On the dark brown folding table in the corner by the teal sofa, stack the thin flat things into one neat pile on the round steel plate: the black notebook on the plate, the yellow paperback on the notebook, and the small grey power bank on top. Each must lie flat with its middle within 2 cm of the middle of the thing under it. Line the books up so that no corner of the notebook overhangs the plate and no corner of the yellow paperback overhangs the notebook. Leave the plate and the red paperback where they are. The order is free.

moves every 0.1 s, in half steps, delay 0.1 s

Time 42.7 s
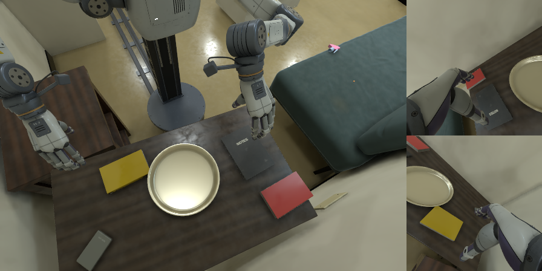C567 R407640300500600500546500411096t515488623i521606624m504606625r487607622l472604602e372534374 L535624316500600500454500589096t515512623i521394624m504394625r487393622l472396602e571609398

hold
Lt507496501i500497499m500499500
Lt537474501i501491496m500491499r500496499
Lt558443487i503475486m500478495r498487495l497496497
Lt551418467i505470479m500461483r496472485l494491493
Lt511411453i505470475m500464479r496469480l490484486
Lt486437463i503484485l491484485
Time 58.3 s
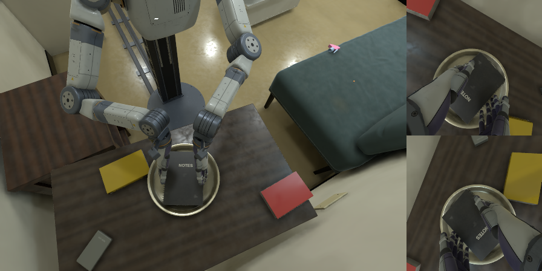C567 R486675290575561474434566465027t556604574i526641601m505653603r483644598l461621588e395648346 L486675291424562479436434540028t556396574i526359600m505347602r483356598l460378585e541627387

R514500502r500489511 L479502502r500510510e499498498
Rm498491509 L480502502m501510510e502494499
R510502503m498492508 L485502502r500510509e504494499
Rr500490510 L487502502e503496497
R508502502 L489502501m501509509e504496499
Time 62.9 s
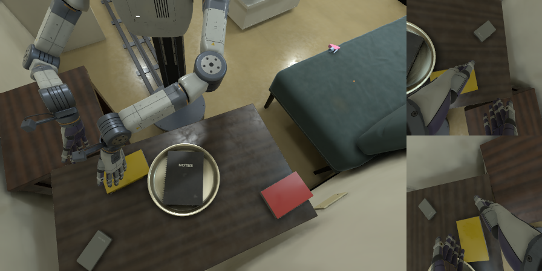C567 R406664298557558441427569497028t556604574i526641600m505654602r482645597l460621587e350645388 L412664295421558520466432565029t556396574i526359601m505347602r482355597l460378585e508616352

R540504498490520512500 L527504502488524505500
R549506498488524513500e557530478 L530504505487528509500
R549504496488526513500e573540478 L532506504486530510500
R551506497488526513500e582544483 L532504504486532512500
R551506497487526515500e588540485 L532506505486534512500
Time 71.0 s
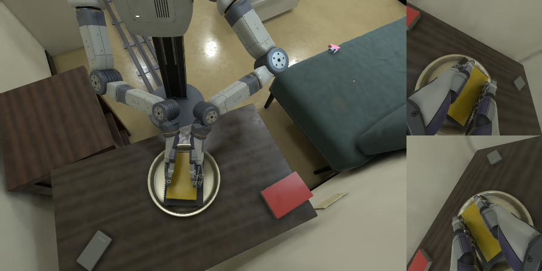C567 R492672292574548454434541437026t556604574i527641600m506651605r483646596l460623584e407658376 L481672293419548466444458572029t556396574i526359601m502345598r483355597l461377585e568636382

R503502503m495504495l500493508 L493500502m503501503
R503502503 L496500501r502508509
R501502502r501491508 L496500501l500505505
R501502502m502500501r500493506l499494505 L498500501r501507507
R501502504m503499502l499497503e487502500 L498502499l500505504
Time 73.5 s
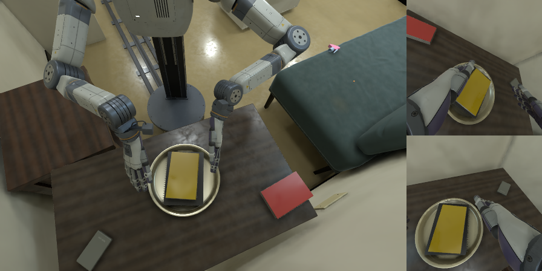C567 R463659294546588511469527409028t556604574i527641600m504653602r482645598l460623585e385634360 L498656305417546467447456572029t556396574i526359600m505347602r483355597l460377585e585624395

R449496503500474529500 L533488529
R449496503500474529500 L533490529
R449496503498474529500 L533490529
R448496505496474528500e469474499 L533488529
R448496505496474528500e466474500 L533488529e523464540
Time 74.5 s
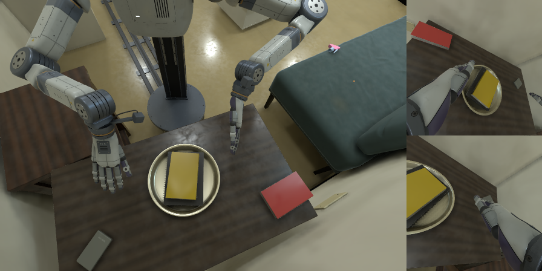C567 R433658296487598512505513401028t556604574i527641600m504653602r482645598l460623585e368622361 L515650321417546467447456572029t556396574i526359600m505347602r483355598l460377585e597608417

R446498507490476526500 L533488529
R448498507487478528500 L533488529
R448498507488478526500 L533488529
R449500510488478526500 L533488529
R447500509486478525500e455484526 L532490531
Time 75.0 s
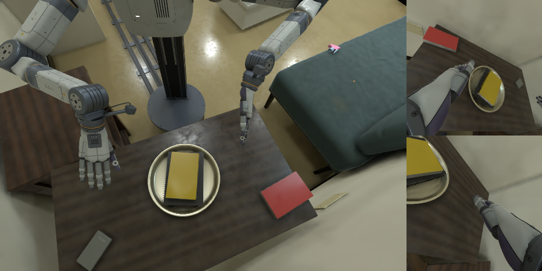C567 R420657297466594499521507403028t556604574i527641600m504653602r482645598l460623585e360620364 L523647327417546467447456572029t556396574i526359600m505347602r483355598l460377585e599601426

R447500509486480525500 L531490528
R452498508485482521500 L530490526i500500499
R465500506489486515500 L521492519
R476500503493490510500 L515496513
R487502500 L506498506i501496495
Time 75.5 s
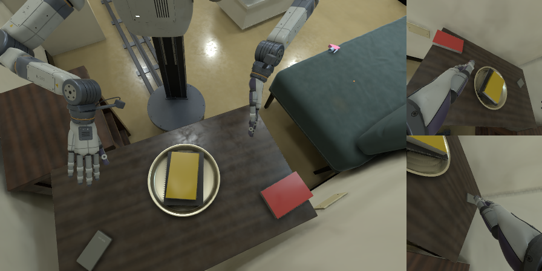C567 R407656299450584481537500407028t556604574i527641600m504653602r482645598l460623585e349617371 L530644334417546467447456573028t556396574i526361602m505347602r483355598l460377585e600592436

hold
hold
hold
Rt503498501i499501498m500499501
R500500500499500502500t518481512i496493507m499478517r501492508l500498502
Rt521453530i492480516m499431522r503452523l502482513
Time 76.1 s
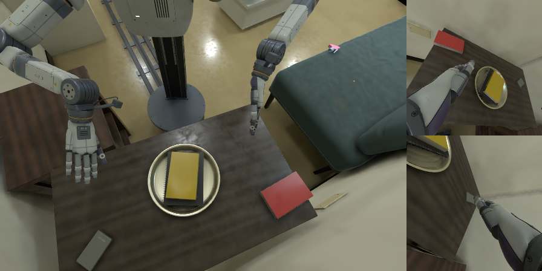C567 R405657299449583479539500408028t557603575i526640601m504652603r482644598l460623585e348617372 L531644335417546467447456573029t556396574i526360601m505347602r483355598l460377585e600591437

R502500501500500500500t501425544i491470520m501400491r506409505l511440515
Rt458410540i493474514m502418459r507409465l518421485
Rt442426522i496485507m504459451r505445447l514439462
Rt458458505m502490473r502485461l512475464
Rt482480497l505497484
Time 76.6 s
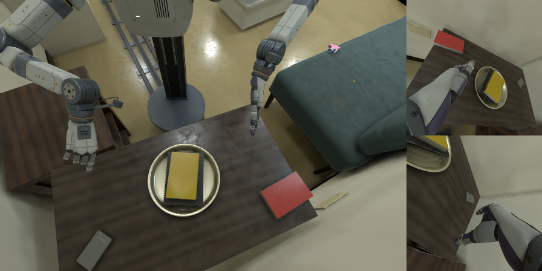C567 R405657299448583478539500408061t530500626i515606623m506545579r490541574l477539571e348617372 L531644335417546467447456573029t556396574i526359601m505347602r483355598l460377585e600591437

Rt490492497l502500494
Rt493496499m500500499l501500498
Rl500500498
Rl500500498 B500500501
B500500507
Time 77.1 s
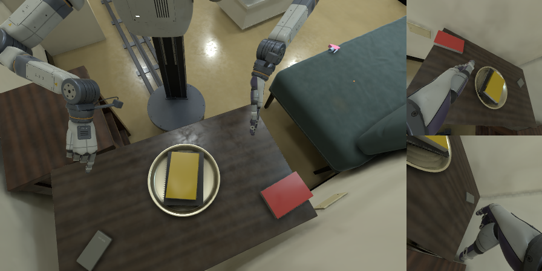C567 R405657299448583478539500408072t515488623i515605624m506544574r490540566l479538561e348617372 L531644335417546467447456573029t556396574i526359601m505347602r483355598l460377585e600591437

B500500518
L502500501 B500500531
B500500543
B500500554
B500500564
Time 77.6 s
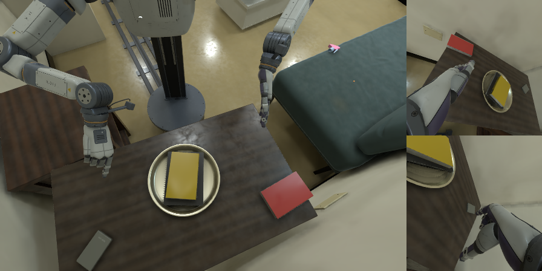C567 R421657294451583473548500412071t515488623i515605624m506544574r490540566l479539560e355617363 L543644343421546459440456567029t556396574i526359601m505347602r483355598l460377585e600591449

B500500571
R500498500 B500500575
B500500577
B500500577
B500500575
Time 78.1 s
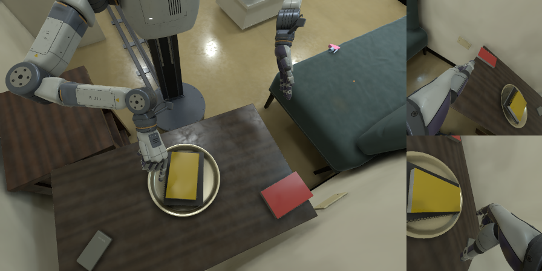C567 R465656290460583461570500428071t515488623i515605624m506544574r490540566l479539560e382617339 L569644370435546439424456548029t556396574i526359601m505347602r483355598l460377585e596591486

B500500570
B500500564
B500500554
B500500544
B500500532
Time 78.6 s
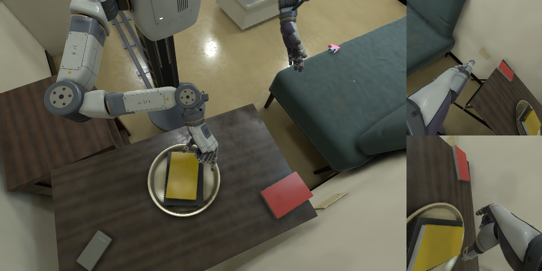C567 R503656296470583453585500447071t515488623i515605624m506544574r490540566l479539560e412617324 L585644398451546426415456529029t556396574i526359600m505347602r483355598l460377585e583591519

B500500519
hold
hold
hold
hold
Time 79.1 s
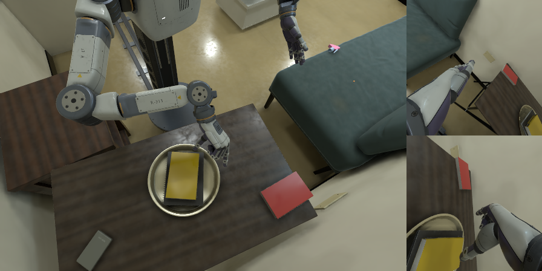C567 R511656298472583451587500451071t515488623i515605624m506544574r490540566l479539560e420617321 L588644404455546423414456525029t556396574i527359600m505347602r483355598l460377585e579591527

hold
hold
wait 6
R488502492t500506502i500495502
R472504481t500512503i500488503m500500499r500500499l500501499
R448510463t500507501i500494501m499500500r500499500l500501500
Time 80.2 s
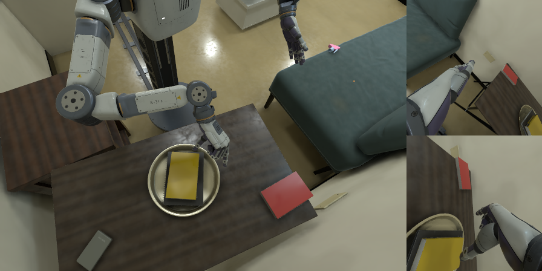C567 R510657298473583451587500451070t515489623i515604624m506544574r490540566l479539560e419617321 L588644404455546423414456525029t556396574i527359600m505347602r483355598l460377585e579591527

R430514449t500510502i500491502m500500499r500500499l500500499
R416516441t500499499i500502499m500500501r500500501l501500500
R410516437t500505501i500493501m500500499r500500499l501500499
R408516437t500495499i500504499m500500501r500500501l500500501e418480521
R409516435t500497499e424476523
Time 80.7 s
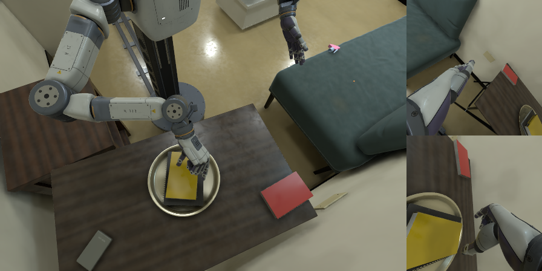C567 R492660285472583451587500451055t515499625i515594626m506544574r490540566l479539559e402615324 L588644404455546423414456525029t556396574i527359600m505347602r483355598l460377585e579591527

R409516435l500500501
R407518434
R408518437
R408516437
R410516437
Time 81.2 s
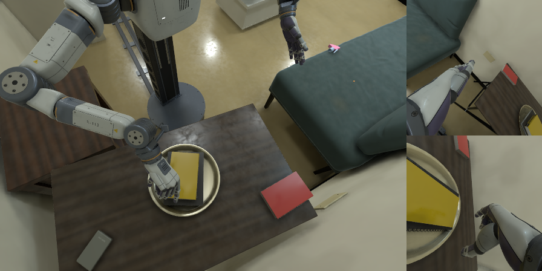C567 R469664268472583451587500451060t515496624i515598626m506544575r490540567l478539560e384610330 L588644404455546423414456525029t556396574i527359600m505347602r483355598l460377585e579591527

R409516435
R409518435
R407518434
R408518437
R408516437
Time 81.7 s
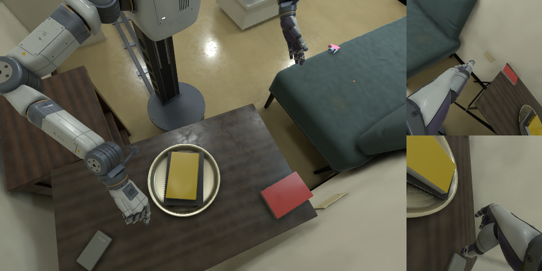C567 R446669251472583452587500451060t515496624i515598626m506544575r490540567l479539560e375607335 L588644404455546423414456525029t556396574i527359600m505347602r483355598l460377585e579591527

R408516437
R408516437e504494495
R410518437
R416518439
R429532451
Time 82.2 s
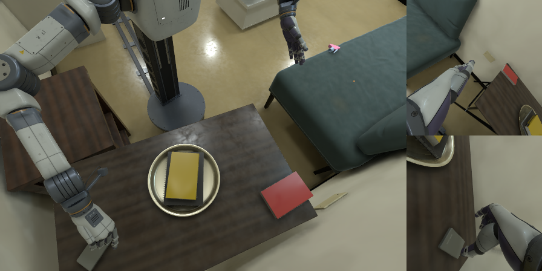C567 R421673233473583452587500451060t515496624i515598626m506544575r490540567l479539560e376607335 L588644404455546423414456525029t556396574i527359600m505347602r483355598l460377585e579591527

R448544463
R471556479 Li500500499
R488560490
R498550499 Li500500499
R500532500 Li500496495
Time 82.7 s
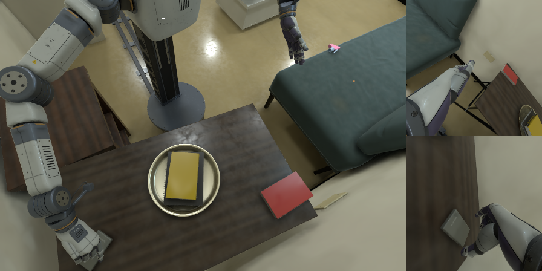C567 R411685226473583452587500451060t515496624i515598626m506544575r490540567l479539560e381614332 L588644404455546423414456525028t556396574i526361602m505347602r483355598l460377585e579591527

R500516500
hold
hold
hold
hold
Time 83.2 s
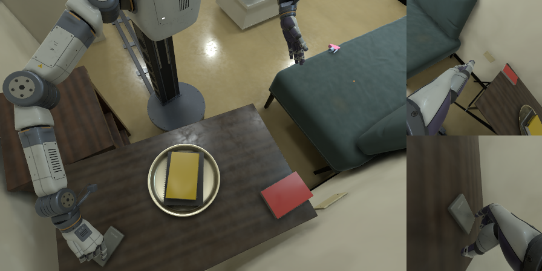C567 R411689226473583451587500451060t515496624i515598626m506544575r490540567l479539560e383617332 L588644404455546423414456525029t556396574i526360601m505347602r483355598l460377585e579591527

hold
hold
R500486500
R502468501
R507448504502502499500
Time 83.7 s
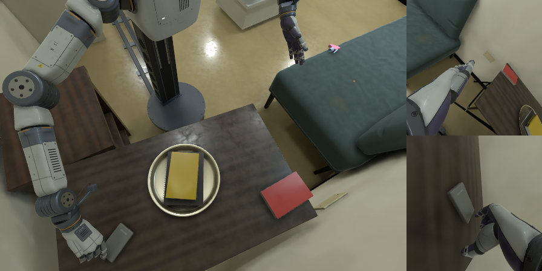C567 R411688226472583451587500451060t515496624i515598626m506544575r490540567l479539560e382616332 L588644404455546423414456525029t556396574i526360601m505347602r483355598l460377585e579591527

R518438510506502495500
R538446518512504493500
R555468527517506491500
R558502528518506489500
R546528522516506490500
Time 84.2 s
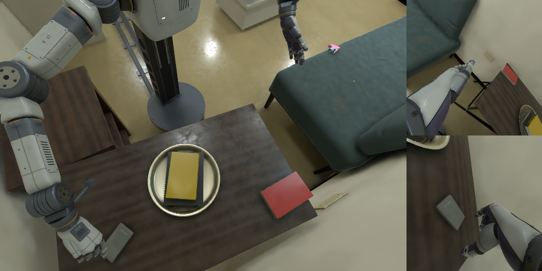C567 R418676230475587458586500449060t515496624i515598626m506544575r490540567l479539560e379609333 L588644405455546423414456525029t556396574i526359601m505347602r483355598l460377585e579591527

R529550513e520512489
R511558505
R501548502501500498500
R499534502
R500516500
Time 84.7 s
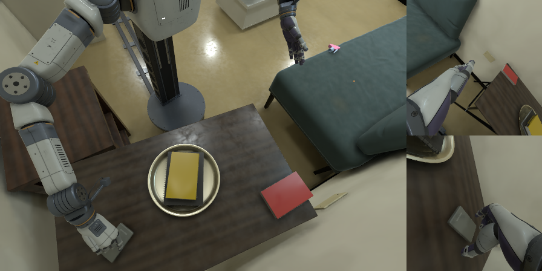C567 R425687234478591466584500446060t515496624i515598626m506544575r490540567l479539560e383613331 L588644404455546423414456525029t556396574i526359601m505347602r483355598l460377585e579592527

hold
hold
hold
R500486500
R502472499
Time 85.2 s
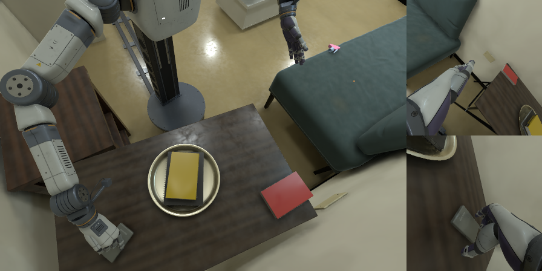C567 R425689234478591466584500446060t515496624i515598626m506544575r490540567l479539560e384614331 L588644404455546423414456525029t556396574i526359601m505347602r483355598l460377585e579591527

R509466497
R518472497500502500500
R520496496
R518524497
R511534499502502501500
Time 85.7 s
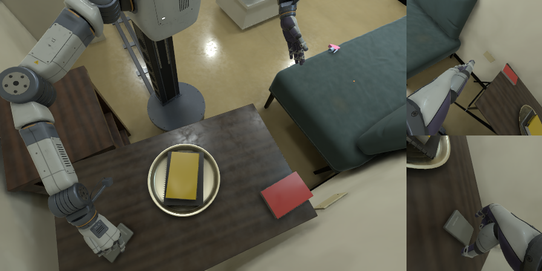C567 R428684233478591466584500445060t515496624i515598626m506544575r490540567l479539560e384612330 L588644405455546423414456525029t556396574i526359601m505347602r483355598l460377585e579591527

R504528499
R500516500
hold
hold
hold
R500506500t500503501i500498501r500500499
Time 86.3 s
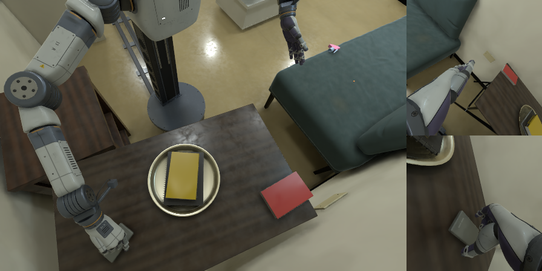C567 R429689233478592467583500445060t515496624i515598626m506544575r490540567l479539560e387614330 L588644404455546423414456525029t556396574i526359600m505347602r483355598l460377585e579591527

R500512500t500511501i500491501m500500498r500500498l500500498
R500520500t500504501i500497501m500500499r500500499l501500500
R498524499t500512501i500489501m500500498r500500498l501500498
R498522499t500495499i500503498m500500501r500500501l500500501
R500516500t500504500i500497500m500500499r500501500l500500499
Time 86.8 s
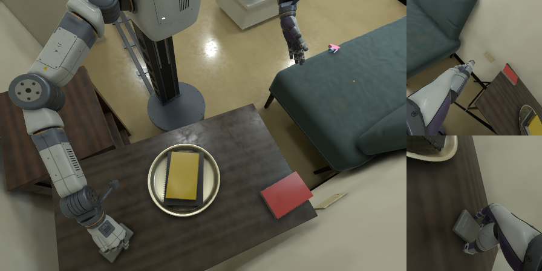C567 R429693233477592467583500445046t515505626i515589627m506544573r490540565l479539558e388616329 L588644404455546423414456525029t556396574i526359600m505347602r483355598l460377585e579591527

R500510500t500512499i501490500m500500497r500501498l500500498
Rt499495499i500504499m500500501r500500501l500500501
Rt500491499
R500500500t500499499i500505499
Rt501517499i501487501m500500498r500500498l501500499
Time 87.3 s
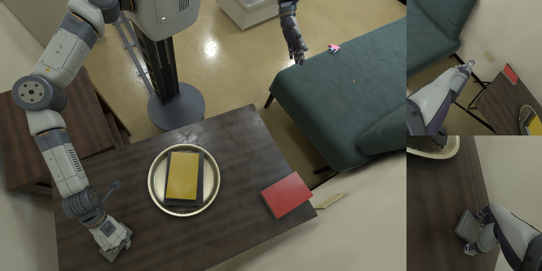C567 R429695233478592467583500445053t515501625i515593626m506543574r490540566l478539559e389618329 L588644404455546423414456525029t556396574i526359600m505347602r483355598l460377585e579591527

Rt500502500i500496500m501500500r500500499l501500500
Rt500508499i500492499m500500501r500500501
Ri500499500m500500501r500500501
Rt501519498i501488500m500500498r500500498l500500498
Rt502527496i502476499m500500497
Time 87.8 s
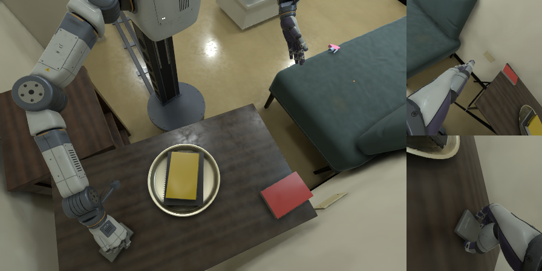C567 R429695233478592467583500445039t515512624i515588626m506543574r490540566l479539560e389617329 L588644404455546423414456525029t556396574i526359600m505347602r483355598l460377585e579591527

Rt501526495i502472497m500500497r500500497l501500497
Rt501527495i502470496m500500497r500500497l501501497
Rm500500497r500500497
Rm500500497r500500497l500500498
Rm500500497r500500497l500500498
hold
Rt502528494m500500497r500501497l500501498
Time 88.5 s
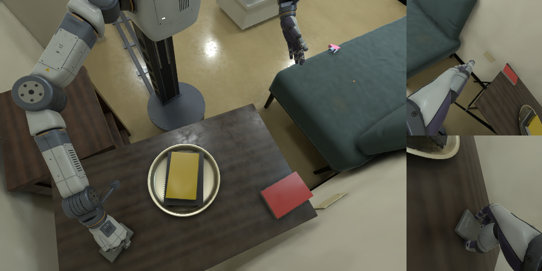C567 R429695233478592467583500445036t515513625i515586626m506544567r490540559l479540554e389617329 L588644404455546423414456525029t556396574i526359600m505347602r483355598l460377585e579591527

R500494500
R500482500m500500497l500501498
R505462506
R512442514500496500500m500501498r499501499l500501499e473462506
R529428530498490499500
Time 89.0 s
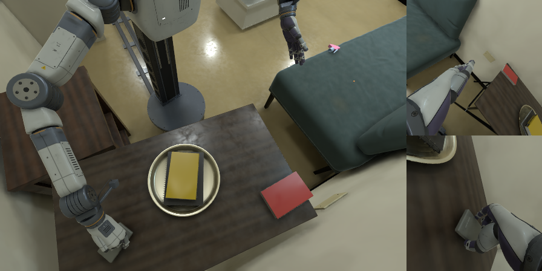C567 R430690234478592467583500445036t516514625i515586626m506544564r490541557l478541551e387615330 L588644404455546423414456525029t556396574i526359600m505347602r483355598l460377585e579591527

R543424544500484500500
R559436560500482500500r500502499
R571458568500480500500
R579480576500480500500
R583492579502480501500
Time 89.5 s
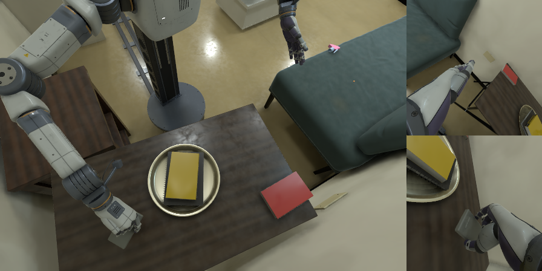C567 R443675247483591463591500458037t516514625i515586626m506545563r490543556l478542551e379607333 L588644404455546423414456525029t556396574i526359600m505347602r483355598l460377585e579591527

R584498582502480501500
R583498584501480498500
R583498584501478498500e508498494
R583500584502480501500 Li500500499
R586498582502480501500
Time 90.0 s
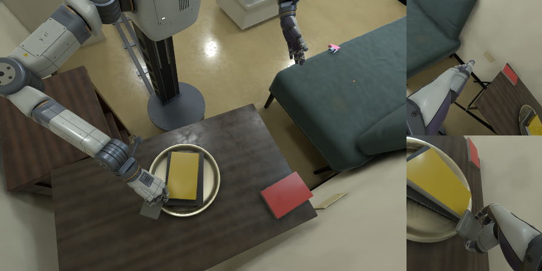C567 R465674268490591460597500475037t516514625i515586626m506545563r490543556l478542551e378607333 L588644404455546423414456525029t556396574i526359600m505347602r483355598l460377585e579591527

R584500582500480500500 Li500500499
R579502578500480500500 Li501496495
R567506568500482500500
R550508549501488498500
R529512528501494498500
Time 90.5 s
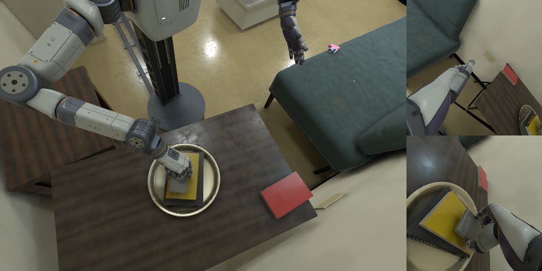C567 R485675289496591459600500492037t516514625i515586626m506545563r490543556l478542551e386611329 L588644404455546423414456525029t556396574i526360601m505347602r483355598l460377585e579591527

R511510512
R503504505500498500500
hold
hold
hold
R498504499
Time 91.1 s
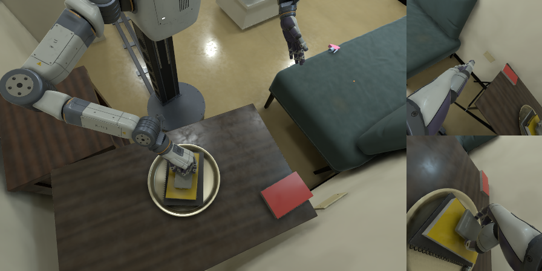C567 R487677291497591459600500493037t516514625i515586626m506545563r490543556l478542551e386612329 L588644404455546423414456525029t556396574i527360601m505347602r483355598l460377585e579591527

R496508501
R493514502500498500500
R495518503
R495516503
R499510502
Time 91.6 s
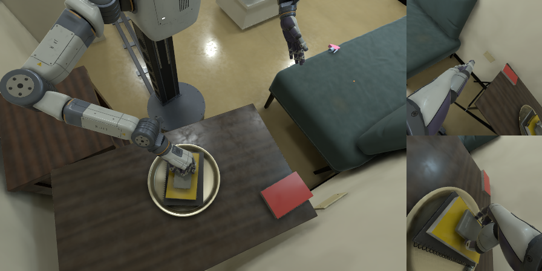C567 R486680291498591459600500494037t516514625i515586626m506545563r490543556l478542551e386612329 L588644404455546423414456525029t556396574i527359601m505347602r483355598l460377585e579591527

R500504500
Rt500527494
hold
hold
R500500500t501514498i501485499
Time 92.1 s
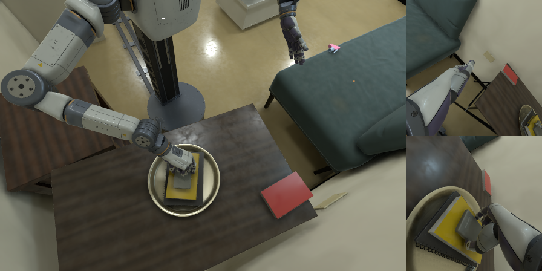C567 R485681291498591459600500494037t515514624i515586626m506545563r490543556l478542551e386613330 L588644404455546423414456525029t556396574i527359601m505347602r483355598l460377585e579591527

Rt501500500i500500501
Rt501498500i500502500
Rt501496500i500504500
Rt501485500i500510500m500499503r500499502l500499501
Rt500485500i500511499m500499506r500496503l500500503
Rt500490500i500505499r500499505l500499503
Rt500498500i500497500m500500506r500499503l501498506
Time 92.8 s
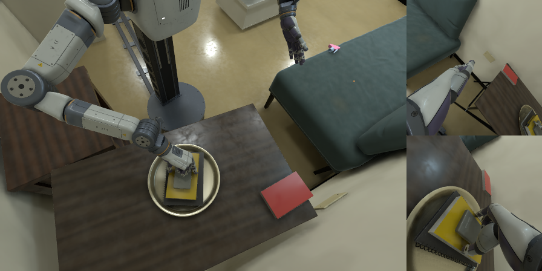C567 R485681291498591459600500494057t515498625i515598626m506543567r490541558l478541553e386613329 L588644404455546423414456525029t556396574i527359601m505347602r483355598l460377585e579591527

Rt500501500i500501499m500500506r500501505
Ri500503498l500500503
Ri500505498r500501503l500500502
Ri500505498m500500501r500500502
Ri500505498
Ri500505498
Rr500499501l501500501
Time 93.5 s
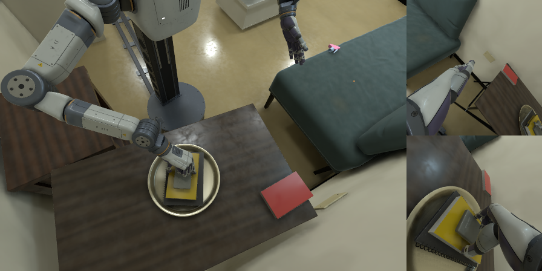C567 R485681291498591459600500494055t515498625i515593627m506543574r490540566l479539560e386613329 L588644404455546423414456525029t556396574i527359600m505347602r483355598l460377585e579591527

Ri500504498
Ri500504498
Ri500504498
Ri500504498
Ri500504498
Ri500504498
Ri500505498
Ri500505498
hold
Ri500504498
Ri500504498
Ri500504498
Ri500504498
Ri500504498
Ri500504498
Ri500504498
Ri500504498
Ri500504498
Ri500505498
Ri500505498
Ri500505498
Ri500504498
Ri500504498
Ri500504498
Ri500504498
Ri500504498
Ri500504498
Ri500504498
Ri500505498
Ri500505498
hold
Ri500504498
Ri500504498
Ri500504498
Ri500504498 Li500500499
R500496500i500504498
R500486500i500504498
R498472499i500504498 Li500496495
R496456501i500504498e489476501
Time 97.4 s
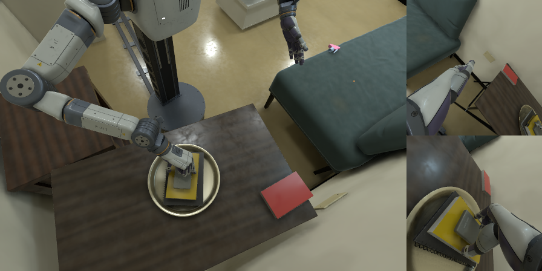C567 R485678291498591459600500494055t515498625i515593627m506543574r490540566l479539560e385612330 L588644404455546423414456525028t556396574i526361602m505347602r483355598l460377585e579591527

R484444506i500505498
R466438509i500505498
R446442513
R428446518i500504498
R415448520i500504498
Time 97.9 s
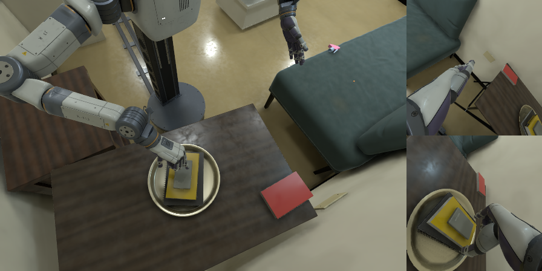C567 R477665293498591459600500494055t515498625i515593627m506543574r490540566l479539560e378606333 L588644404455546423414456525029t556396574i526360601m505347602r483355598l460377585e579591527

R412448521i500504498
R415450520i500504498
R419454519i500504498
R435462516i500504498
R455474509i500504498
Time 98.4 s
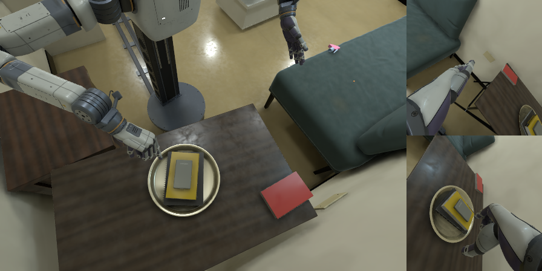C567 R455652298498591459600500494055t515498625i515593627m506543574r490540566l479539560e360597348 L588644404455546423414456525029t556396574i526360601m505347602r483355598l460377585e579591527

R475486505i500504498
R489496501i500505498
Ri500505498
Ri500505498
Ri500504498
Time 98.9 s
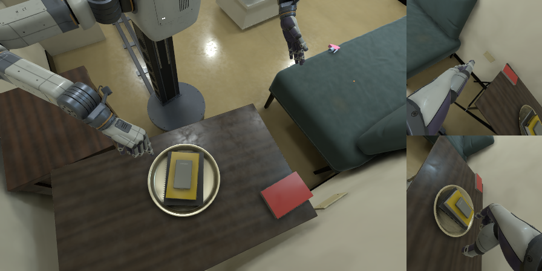C567 R451650299498591459600500494055t515498625i515593627m506543574r490540566l479539560e355594354 L588644404455546423414456525029t556396574i526360601m505347602r483355598l460377585e579591527

Ri500504498
Ri500504498
Ri500504498
Ri500504498
Ri500504498
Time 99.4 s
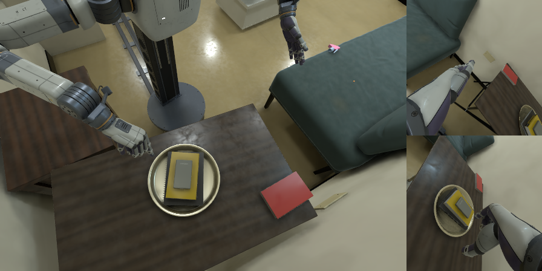C567 R451650299498591459600500494055t515498625i515593627m506543574r490540566l479539560e355595354 L588644404455546423414456525029t556396574i526359601m505347602r483355598l460377585e579591527

Ri500504498
Ri500504498
Ri500505498
Ri500505498
Ri500505498
Ri500504498
Ri500504498
Ri500504498
Ri500504498
Ri500504498
Ri500504498
Ri500504498
Ri500505498
Ri500505498
hold
Ri500504498
Ri500504498
Ri500504498
Ri500504498
Ri500504498
Ri500504498
Ri500504498
Ri500504498
Ri500505498
Ri500505498
done
